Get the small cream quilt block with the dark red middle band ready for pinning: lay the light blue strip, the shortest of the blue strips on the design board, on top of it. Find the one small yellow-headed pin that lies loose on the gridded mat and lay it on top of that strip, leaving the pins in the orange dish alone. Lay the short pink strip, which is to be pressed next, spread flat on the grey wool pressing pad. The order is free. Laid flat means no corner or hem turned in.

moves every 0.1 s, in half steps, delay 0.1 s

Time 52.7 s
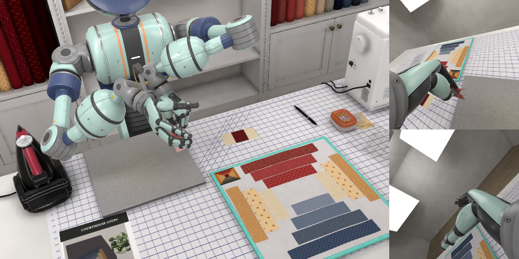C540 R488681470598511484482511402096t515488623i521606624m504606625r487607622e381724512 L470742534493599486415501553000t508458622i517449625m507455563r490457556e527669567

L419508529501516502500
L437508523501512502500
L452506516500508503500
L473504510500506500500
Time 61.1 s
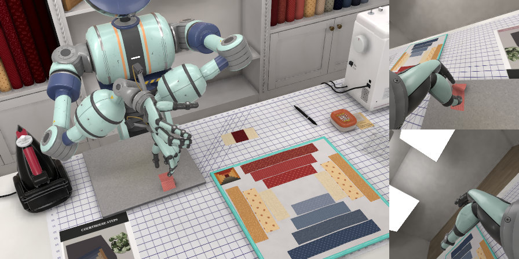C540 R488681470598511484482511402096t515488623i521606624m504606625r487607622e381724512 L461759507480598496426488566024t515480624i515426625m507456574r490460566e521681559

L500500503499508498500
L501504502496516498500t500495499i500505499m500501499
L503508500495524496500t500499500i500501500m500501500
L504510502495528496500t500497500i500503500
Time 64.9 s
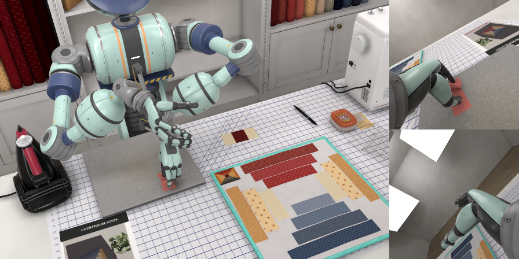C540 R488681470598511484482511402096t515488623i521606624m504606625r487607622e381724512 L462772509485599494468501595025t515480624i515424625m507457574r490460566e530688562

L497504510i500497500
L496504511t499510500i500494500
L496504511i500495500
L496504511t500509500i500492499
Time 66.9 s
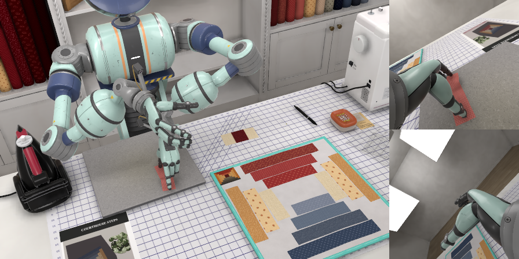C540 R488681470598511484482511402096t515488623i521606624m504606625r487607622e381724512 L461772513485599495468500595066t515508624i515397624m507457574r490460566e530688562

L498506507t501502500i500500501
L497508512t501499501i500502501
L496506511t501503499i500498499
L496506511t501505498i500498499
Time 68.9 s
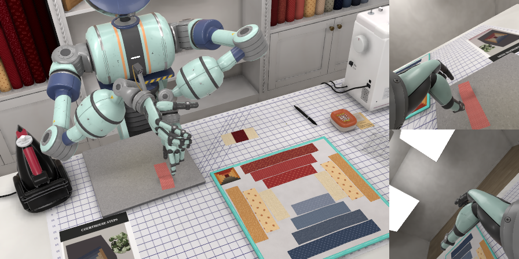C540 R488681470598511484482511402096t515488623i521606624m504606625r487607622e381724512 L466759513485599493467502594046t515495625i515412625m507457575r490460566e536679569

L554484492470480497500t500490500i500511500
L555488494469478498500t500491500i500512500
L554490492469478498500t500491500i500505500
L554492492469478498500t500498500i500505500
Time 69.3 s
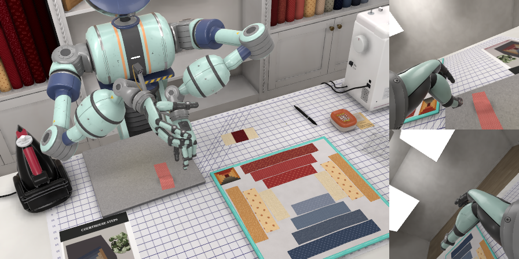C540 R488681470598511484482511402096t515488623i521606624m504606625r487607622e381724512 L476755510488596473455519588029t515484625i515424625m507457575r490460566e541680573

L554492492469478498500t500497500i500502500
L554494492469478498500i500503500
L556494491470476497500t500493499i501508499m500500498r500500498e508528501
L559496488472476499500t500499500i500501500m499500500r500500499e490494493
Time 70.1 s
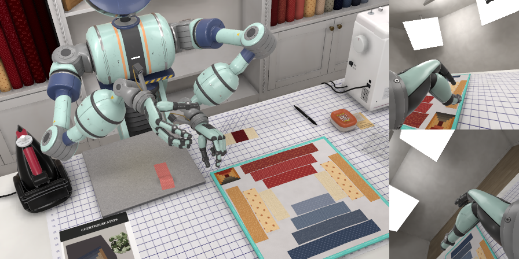C540 R488681470598511484482511402096t515488623i521606624m504606625r487607622e381724512 L503752503506573432431552550018t515476624i515431625m506457574r490460565e541679573

L595496476482468506500e504514499
L601498474488468507500
L601500474496470508500
L601500474503472510500
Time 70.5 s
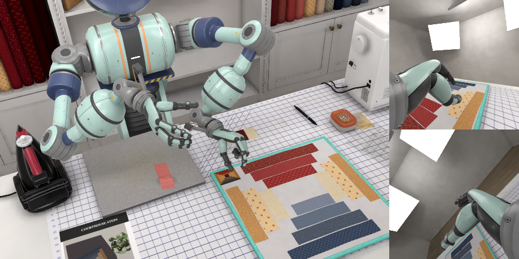C540 R488681470598511484482511402096t515488623i521606624m504606625r487607622e381724512 L523750497519564426420554526018t515476624i515431625m506457574r490460566e542678574

L600500473509474516500e528522521
L600502473514474519500e528528521
L598504474518476521500e525534516
L592504476520478520500e519540508
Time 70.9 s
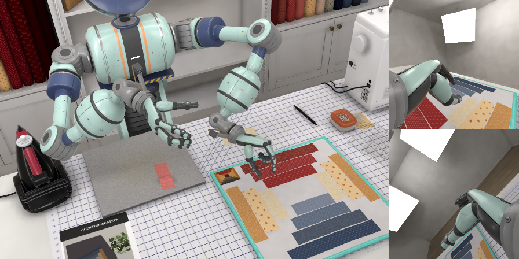C540 R488680470598511484482511402096t515488623i521606624m504606625r487607622e381724512 L545751491526571434411544513018t515476624i515431625m506457574r490460566e548681580

L585504476523480520500
L579508478524482522500
L572510479524484522500e488536474
L568516481525484524500e482546466
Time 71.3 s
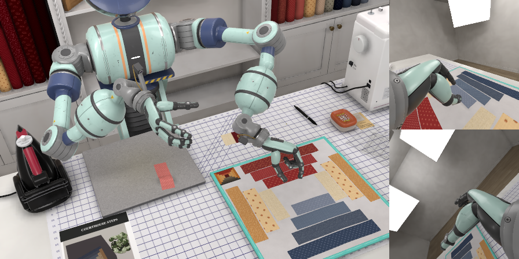C540 R488681470598511484482511402096t515488623i521606624m504606625r487607622e381724512 L563754485523584451404529505018t515476624i515430625m506457574r490460566e552685583

L566524485525484524500
L558530484523486520500
L550534487522486519500
L540538493520488517500
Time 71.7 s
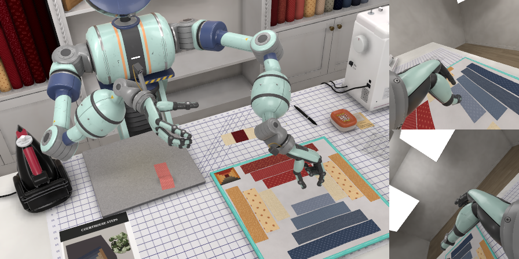C540 R488681470598511484482511402096t515488623i521606624m504606625r487607622e381724512 L577759481513594469401512497018t515476624i515430625m506457574r490460566e549691578

L529538498516490515500
L518538504513492510500
L509530508510494507500
L501516512505496504500
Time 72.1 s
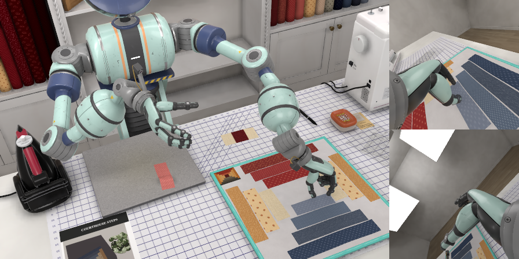C540 R488681470598511484482511402096t515488623i521606624m504606625r487607622e381724512 L584768479504598482400502490018t515476624i515430625m506457574r490460566e541701568

hold
L495496514
hold
hold
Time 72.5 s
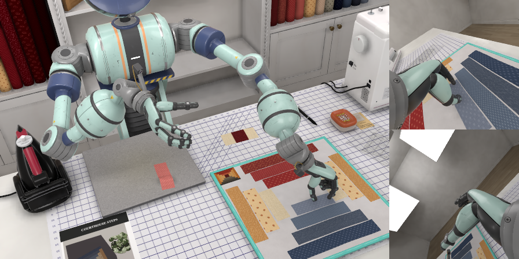C540 R488681470598511484482511402096t515488623i521606624m504606625r487607622e381724512 L585770479502599485401500489018t515476624i515430625m506457574r490460566e537704566

hold
hold
L492494513
hold
L494494512
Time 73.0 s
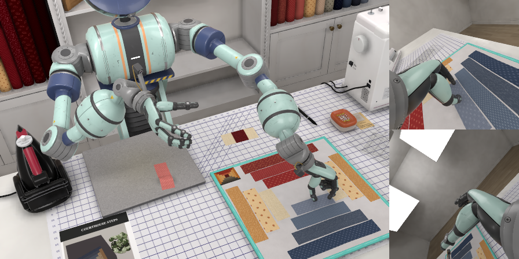C540 R488681470598511484482511402096t515488623i521606624m504606625r487607622e381724512 L585770479502599485401500489018t515476624i515430625m506457574r490460566e537704566

L494494512
hold
hold
L494498515500498500500
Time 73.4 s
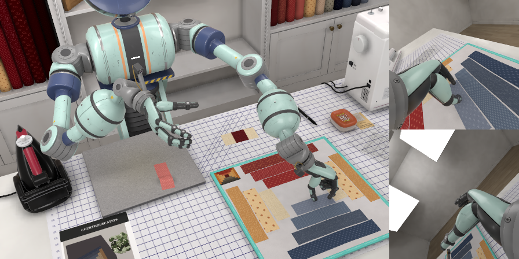C540 R488681470598511484482511402096t515488623i521606624m504606625r487607622e381724512 L585770479502599485401500489018t515476624i515430625m506457574r490460566e537704566

L496502518500496500500
L494506519500496500500
L494506519
L493506518
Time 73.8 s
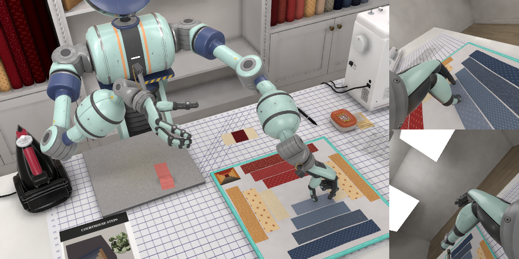C540 R488681470598511484482511402096t515488623i521606624m504606625r487607622e381724512 L586771479502599485401500486018t515476624i515430625m506457574r490460566e536705565

L494506515
L494508515
L491508514
L492494516
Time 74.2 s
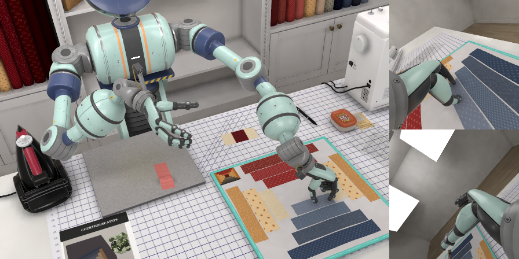C540 R488681470598511484482511402096t515488623i521606624m504606625r487607622e381724512 L586773480503599485401500486018t515477624i515431625m506457574r490460566e536706565

hold
R501500502 L495496514
hold
hold
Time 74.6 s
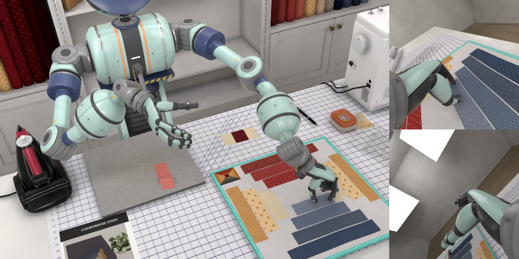C540 R488681470598511484482511402096t515488623i521606624m504606625r487607622e381724512 L586773480502599485401500486018t515477624i515431625m506457574r490460566e537706565

hold
L492500513
L494502515499500498500
L492504516
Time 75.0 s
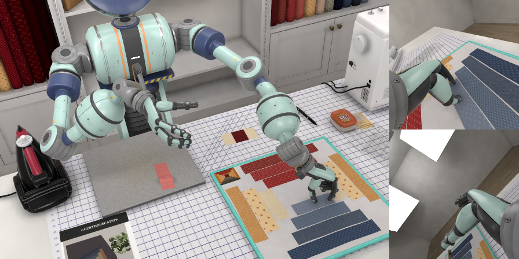C540 R488681470598511484482511402096t515488623i521606624m504606625r487607622e381724512 L586773480503599485401500486018t515477624i515431625m506457574r490460566e536706565

hold
L494504515500500500500
Li499500500
Lt499499500i499501500
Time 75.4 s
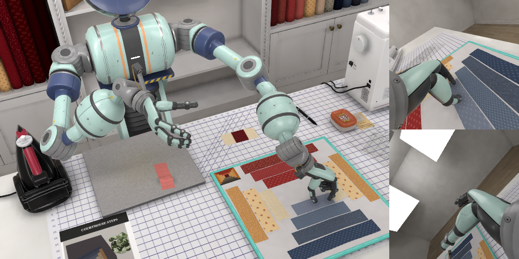C540 R487681470598511484482511402096t515488623i521606624m504606625r487607622e381724512 L586773480503599484401501486018t515476624i516430625m506457574r490460566e537706565

Lt500495500i500504500
Lt500496500
Li500505500
Lt500495500i500505500
L495504514i500505500
Lt500499500i500502500
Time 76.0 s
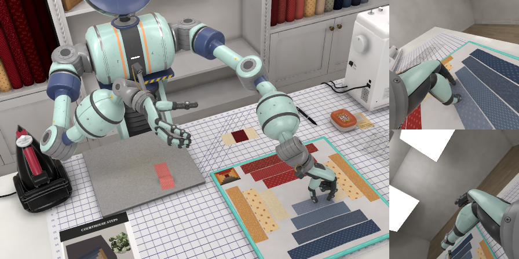C540 R487680470598511484482511402096t515488623i521606624m504606625r487607622e381724512 L586773480503599484401501486015t515475624i515432626m506457574r490460566e537706565

Lt500488497i501513496m500500499r500500499
Lt502478493i504523492m501500497r500500497
Lt502475491i504526490
Lt501483494i502514494m500500497r500500497
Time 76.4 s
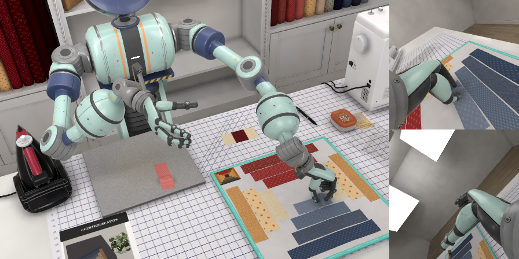C540 R487681470598511484482511402096t515488623i521606624m504606625r487607622e381724512 L586773480503599484401501486000t516466623i517445623m506457573r490460565e537706565

Lt501489496i501508497m500500497r500500497
Lt501493498i501505499m500500497
Lt500496499i500502500m500500497r500500497
Lt500498500i500500501m500500497r500500497
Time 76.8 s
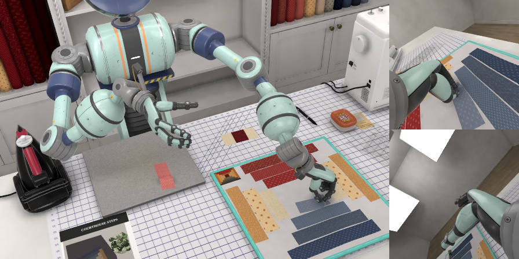C540 R487681470598511484482511402096t515488623i521606624m504606625r487607622e381724512 L586773480503599484401501486000t516462622i517448622m506457569r490459561e537706565

Lt500500501i500499501m500500497
Lt500501501i500498501r500499498
Lt499502501i499498501m500499499r500499500
L494500515m500499501r500499502
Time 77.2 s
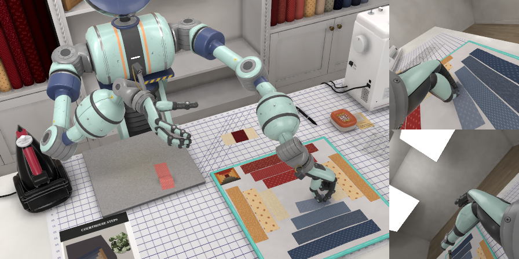C540 R487680470598511484482511402096t515488623i521606624m504606625r487607622e381724512 L586773480503599484401501486000t516462623i517446624m507457566r490459558e537706565

Lt500498500i500503500m500500502
Lt500493498i501508497m500500501r500500501
Lt501490497i502510496m500500498r500499498
hold
Lm500500497r500499497
